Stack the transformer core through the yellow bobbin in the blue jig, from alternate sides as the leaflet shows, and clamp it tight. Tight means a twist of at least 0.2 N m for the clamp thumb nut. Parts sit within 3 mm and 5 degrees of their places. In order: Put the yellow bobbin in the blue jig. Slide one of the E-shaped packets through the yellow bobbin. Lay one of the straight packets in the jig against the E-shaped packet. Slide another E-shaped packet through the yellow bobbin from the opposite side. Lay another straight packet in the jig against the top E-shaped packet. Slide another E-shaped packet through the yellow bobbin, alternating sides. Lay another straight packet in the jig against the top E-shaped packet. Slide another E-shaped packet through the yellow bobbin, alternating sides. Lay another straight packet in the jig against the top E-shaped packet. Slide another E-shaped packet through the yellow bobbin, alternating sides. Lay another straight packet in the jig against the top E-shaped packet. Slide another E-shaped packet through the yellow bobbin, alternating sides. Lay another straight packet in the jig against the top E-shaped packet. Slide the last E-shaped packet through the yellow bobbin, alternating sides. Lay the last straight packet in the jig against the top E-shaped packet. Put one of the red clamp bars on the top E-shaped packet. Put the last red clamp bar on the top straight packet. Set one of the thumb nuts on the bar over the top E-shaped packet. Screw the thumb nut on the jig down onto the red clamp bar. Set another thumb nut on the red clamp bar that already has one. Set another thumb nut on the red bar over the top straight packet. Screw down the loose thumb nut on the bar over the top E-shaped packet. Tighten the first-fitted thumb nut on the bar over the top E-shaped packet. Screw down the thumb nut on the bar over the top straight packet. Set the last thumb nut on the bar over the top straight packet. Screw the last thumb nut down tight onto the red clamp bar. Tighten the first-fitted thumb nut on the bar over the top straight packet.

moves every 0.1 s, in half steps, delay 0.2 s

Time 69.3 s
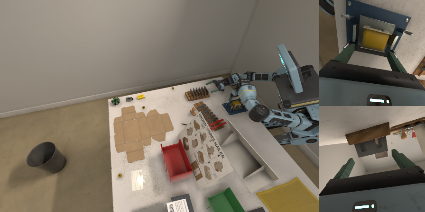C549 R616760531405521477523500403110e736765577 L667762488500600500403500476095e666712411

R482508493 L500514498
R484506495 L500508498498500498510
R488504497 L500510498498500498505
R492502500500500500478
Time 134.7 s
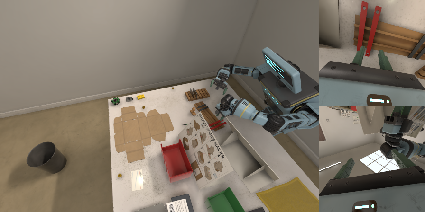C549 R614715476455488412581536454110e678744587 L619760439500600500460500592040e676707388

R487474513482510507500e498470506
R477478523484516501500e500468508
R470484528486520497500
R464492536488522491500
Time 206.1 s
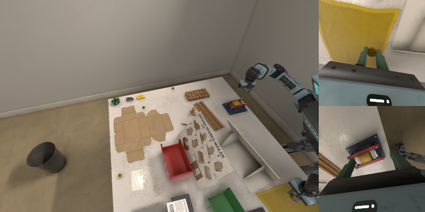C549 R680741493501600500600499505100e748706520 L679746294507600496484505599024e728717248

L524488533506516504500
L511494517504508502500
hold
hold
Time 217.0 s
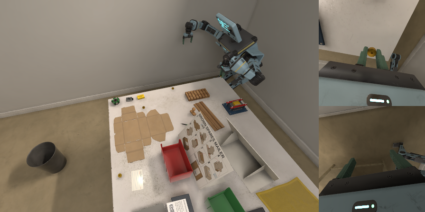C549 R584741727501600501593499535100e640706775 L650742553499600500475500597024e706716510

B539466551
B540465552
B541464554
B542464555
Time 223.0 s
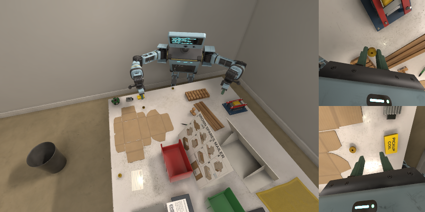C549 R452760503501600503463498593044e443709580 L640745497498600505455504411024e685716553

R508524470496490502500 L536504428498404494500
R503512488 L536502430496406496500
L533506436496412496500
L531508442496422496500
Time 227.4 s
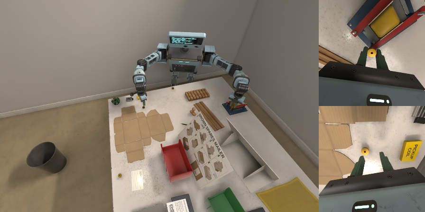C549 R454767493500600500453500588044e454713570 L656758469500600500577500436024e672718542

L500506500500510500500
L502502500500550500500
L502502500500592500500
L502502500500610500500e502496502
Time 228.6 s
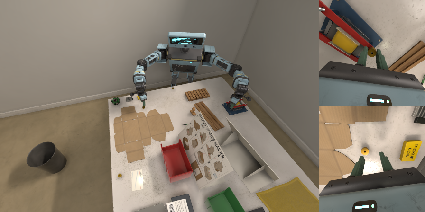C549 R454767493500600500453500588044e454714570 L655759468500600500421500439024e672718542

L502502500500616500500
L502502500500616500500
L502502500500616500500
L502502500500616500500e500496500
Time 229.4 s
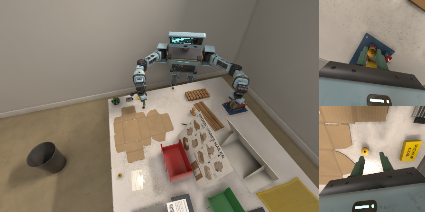C549 R454767493500600500453500588044e454713570 L655759468500600500454500589024e672717542

L502502500500614498500
L502502500498616500500
L502502500498614500500
L502502500498614500500e504496502
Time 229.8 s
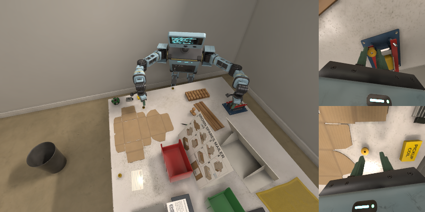C549 R454767493500600500453500588044e454714570 L655759468500600500529500596024e672717542

L502502500498616500500
L502502500498616500500
L502502500500608500500
L502502500500566500500
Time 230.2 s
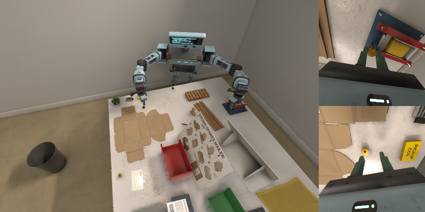C549 R454767493500600500453500588044e454714570 L655759468500600500592500539024e672717542

hold
L502502500500504500500
hold
hold
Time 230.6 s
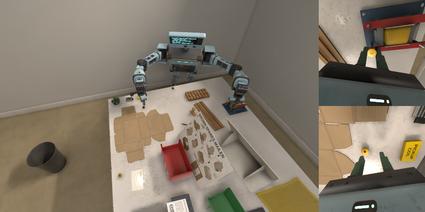C549 R454767493500600500453500588044e454713570 L655759468500600500599500488024e672718542

L502502500500498500510
L502502500500498500508
hold
hold
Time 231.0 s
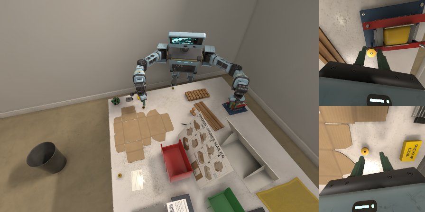C549 R454767493500600500453500588044e454713570 L656759469500600500599500488034e672718542

L498500500500492500500
L498500500500452500500e500494500
L498500500500408500500
L500498500500390500500
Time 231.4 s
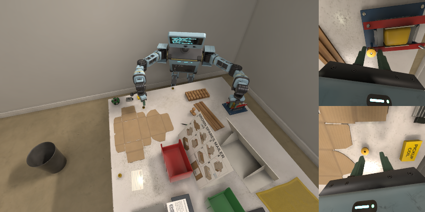C549 R454767493500600500453500588044e454713570 L656760469500600500600500496032e672718542

L500500500500386500500e502498502
L500500500500384500500
L500498500500384500500
L500500500500384500500
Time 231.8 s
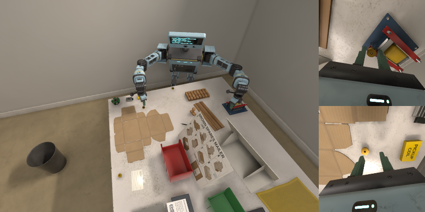C549 R454767493500600500453500588044e454714570 L656759468500600500571500571032e672717542

L500500500500386500500e500500500
L500500500502386500500
L500498500500386500500
L498500500500386500500e500498500
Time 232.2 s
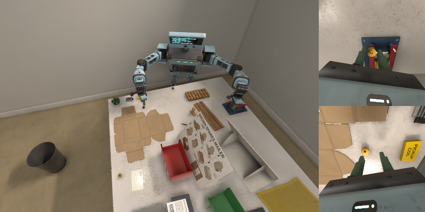C549 R454767493500600500453500588044e453714570 L656759469500600500490500600032e673718542

L500500500500384500500
L500500500500384500500
L500500500500386502500e502496500
L500500500500386502500
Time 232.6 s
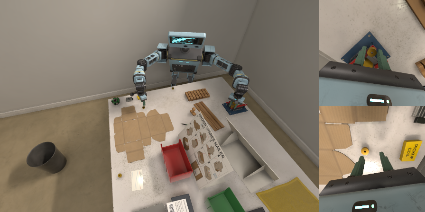C549 R454767493500600500453500588044e454713570 L655759468500600500417500556032e672717542

L502498500500386500500
L500500500502386500500
L500502500502386500500
L500500500500386500500e500500500
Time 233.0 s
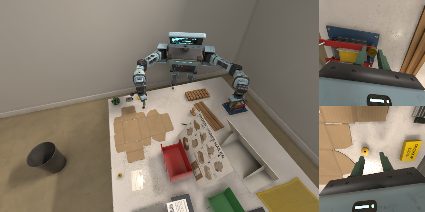C549 R454767493500600500453500588044e453714570 L656759468500600500404500473032e672718542

L500500500500386500500
L500500500500384500500
L500502500500384500500e502498502
L500500500500386500500
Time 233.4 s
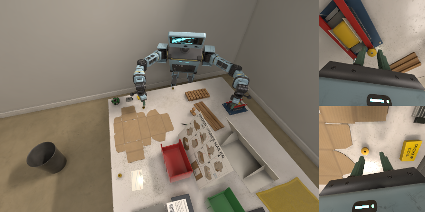C549 R454767493500600500453500588044e454713570 L656759468500600500459500409032e672718542

L500498500500386500500
L500500500500386500500
L500500500500394500468e502498502
L500500500500434500500
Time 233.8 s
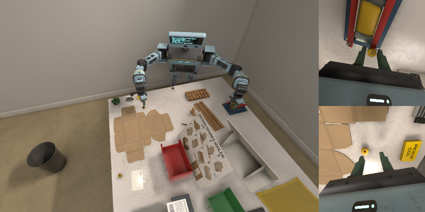C549 R454767493500600500453500588044e454713570 L656759468500600500544500410032e672718542

hold
L500500500500496500500
L500500500500508500500
L500500500500548500500
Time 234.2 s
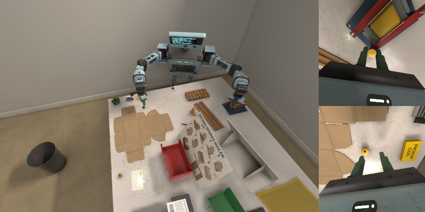C549 R454767493500600500453500588044e454713570 L655759468500600500576500434024e672718542

L500500500498592500500
L500500500498610500500
L500500500500614500500e500494500
L500500500500614500500
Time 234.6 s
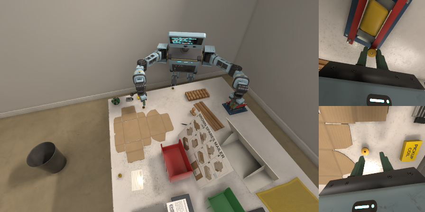C549 R454767493500600500453500588044e454713570 L656759468500600500548500412024e672719542

L500500500500614500500
L500500500500614500500
L500500500500614500500e502494504
L500500500500614500500
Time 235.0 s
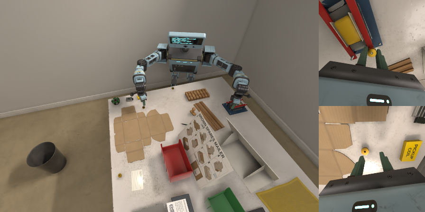C549 R454767493500600500453500588044e453714570 L656759468500600500454500411024e672718542

L500500500500614500500
L500500500500614500500
L500500502500616500500
L500500502500614502500e504494504
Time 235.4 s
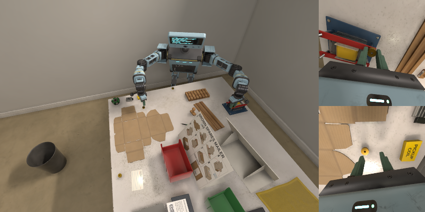C549 R454767493500600500453500588044e453714570 L655759468500600500406500466024e672718542

L500500502500614502500
L502500500500614500500
L502500500500614500500
L502500500500614500500
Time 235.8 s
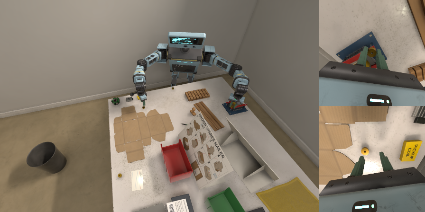C549 R454767493500600500453500588044e453713570 L655759468500600500420500560024e672717542

L502500500500614500500e500496500
L502500500500614500500
L502500500500614500500
L502500500500614500500
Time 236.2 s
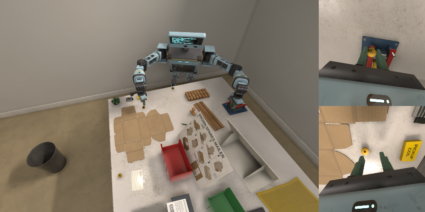C549 R454767493500600500453500588044e454713570 L655759468500600500494500600024e672718542

L502500500500614500500e502494502
L502500500500614500500
L502500500500614500500
L502500500500614500500
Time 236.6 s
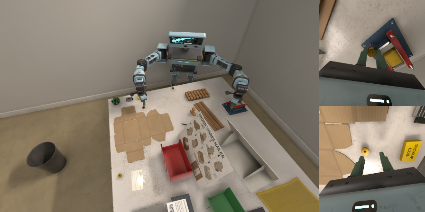C549 R454767493500600500453500588044e454713570 L655759468500600500572500569024e672717542

L502500498500606502500
L502500498500566502500e500494500
L500500498498524500500
hold
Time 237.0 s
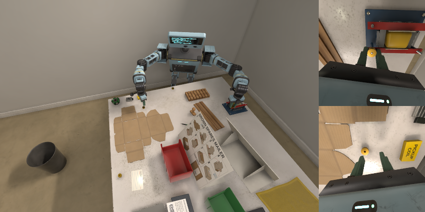C549 R454767493500600500453500588044e454713570 L655759469500600500600500503024e672718542

hold
L502500500500498500510
L502500498500498500508
hold
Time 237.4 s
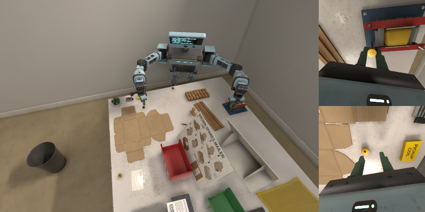C549 R454767493500600500453500588044e454714570 L655759469500600500600500493025e672717542

L498500500
L498500500500492500500
L500500500500452500500
L500500500500410500500
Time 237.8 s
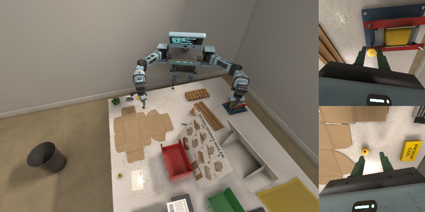C549 R454767493500600500453500588044e454714570 L655759468500600500600500494032e672717542

L500500500500390500500
L500500500500386500500e500498500
L500500502500386500500
L500498500500386500500
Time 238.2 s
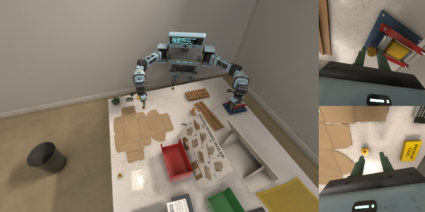C549 R454767493500600500453500588044e453714570 L656759468500600500582500557032e672718542

L500500500500386500500e500498500
L498500500500386500500
L500500500500386500500
L500502500500388500500
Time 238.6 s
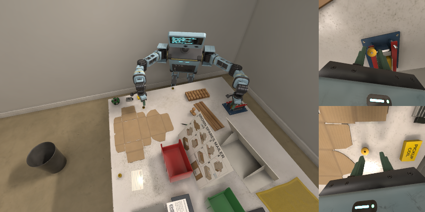C549 R454767493500600500453500588044e454713570 L656759468500600500509500600032e672717542

L500500500500388500500e502498502
L500500502502386502500
L500498500500384502500
L500500500500384500500
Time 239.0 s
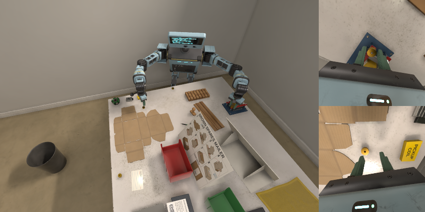C549 R454767493500600500453500588044e454714570 L655759468500600500431500572032e672718542

L500500500502386500500e498494500
L500500500502388500500
L500500500500386500500
L500502500500386500500
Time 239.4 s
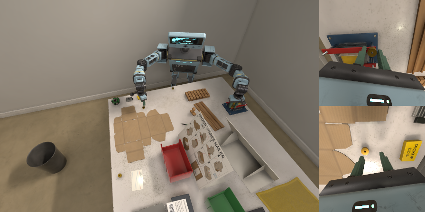C549 R454767493500600500453500588044e453714570 L656759469500600500400500504032e672718542

L500500500500386500500
L500500500500386500500e500500500
L500500500500386500500
L500500500500386500500
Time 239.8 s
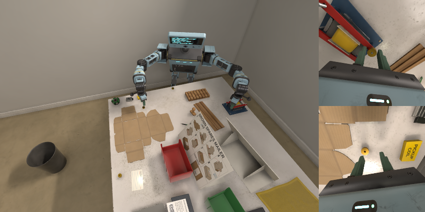C549 R454767493500600500453500588044e453714570 L655759468500600500441500420032e672718542

L500502500500386500500e502496502
L500500500500386500500
L500498500500386500500
L500500500500394500468
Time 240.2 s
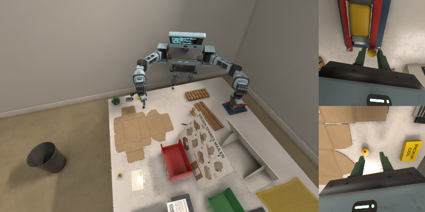C549 R454767493500600500453500588044e454714570 L655759468500600500523500403032e672718542

L500500500500434500500
L500500500500478500500
hold
L500500500500508500500
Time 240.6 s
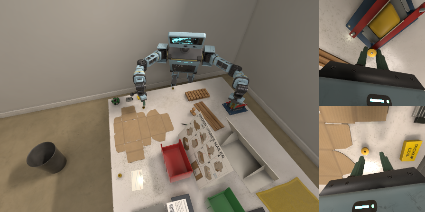C549 R454767493500600500453500588044e454713570 L655759468500600500575500434025e672719542

L500500500500548500500
L500500500500590500500e502492502
L500500500500610500500
L500500500500614500500
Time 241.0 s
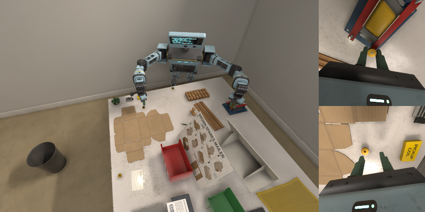C549 R454767493500600500453500588044e454713570 L655759468500600500556500417025e672719542

L500500500500614500500
L500500500500614500500
L500500500500614500500e502496504
L500500500500614500500
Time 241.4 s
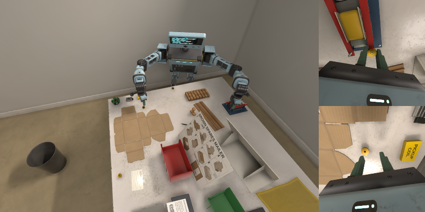C549 R454767493500600500453500588044e453714570 L655759468500600500474500403025e672718542

L500500500500616500500
L500500500500616500500
L500500500500614500500e500494500
L500500500500614500500
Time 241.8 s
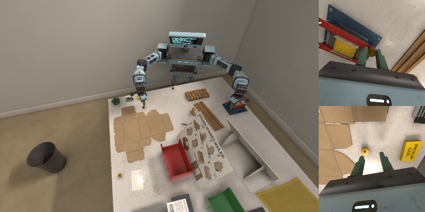C549 R454767493500600500453500588044e454713570 L655759468500600500415500448025e672718542

L500500502500614500500
L500500500500614500500
L500500500500614500500e500496500
L500500500500612500500
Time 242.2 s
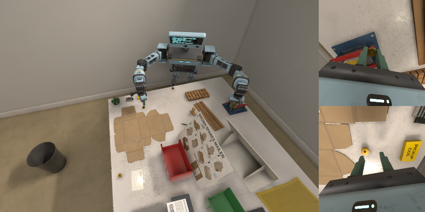C549 R454767493500600500453500588044e454713570 L655759468500600500409500542025e672718542

L500500500500614500500
L500500500500616500500
L500500500500614500500e500496500
L500500500500614500500
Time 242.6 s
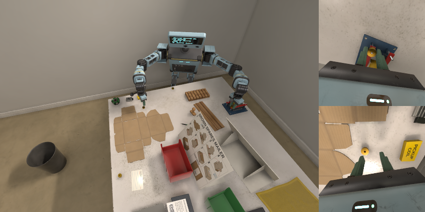C549 R454767493500600500453500588044e454713570 L655759468500600500462500593025e672718542

L500500500500614500500
L500500500500614500500
L500500500500614500500e502494502
L500500500500614500500
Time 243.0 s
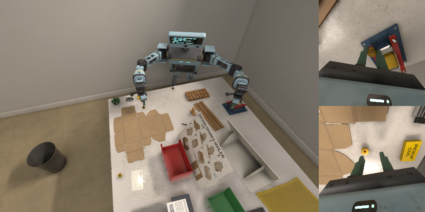C549 R454767493500600500453500588044e454713570 L655760468500600500546500589025e672718542

L500500500500616500500
L500500500500606500500
L500500500500564500500
L500500500500522500500
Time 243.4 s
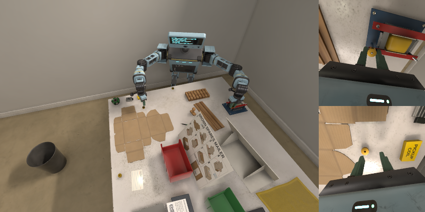C549 R454767493500600500453500588044e453714570 L655760468500600500599500511025e672717542

L500500500500504500500
hold
L500500500500500500510
L500500500500500500507
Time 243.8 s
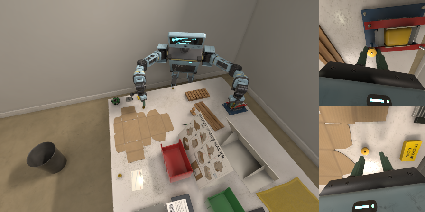C549 R454767493500600500453500588044e453714570 L655760468500600500600500492025e672718542

hold
hold
L500500500500492500500
L500500500500452500500e502494504
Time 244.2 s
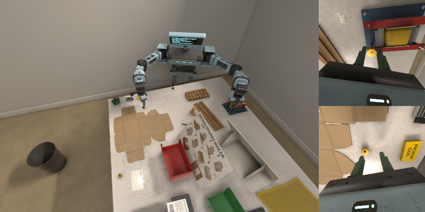C549 R454767493500600500453500588044e453714570 L655760468500600500600500492032e672718542

L500500500500410500500
L500498500500390500500
L500502500500386500500
L500500500500386500500e502496502
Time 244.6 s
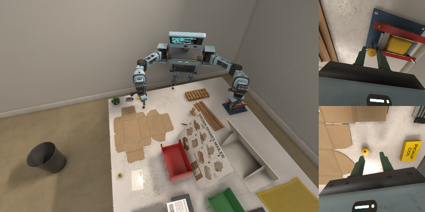C549 R454767493500600500453500588044e454713570 L655759468500600500596500527032e672717542

L500500500500386500500
L500498500500386500500
L500500500500386500500
L500502500500386500500
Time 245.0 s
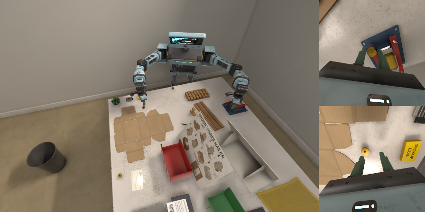C549 R454767493500600500453500588044e454714570 L655759468500600500542500591032e672717542

L500500500500386502500e500498498
L500500500500386502500
L500500500500386500500
L500500500502388500500e498496500
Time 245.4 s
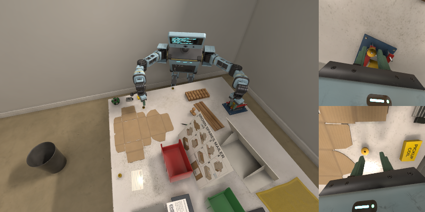C549 R454767493500600500453500588044e453714570 L655759468500600500448500585032e672718542

L500500500502386500500
L500500500500386500500
L500500500500386500500
L500500500500386500500
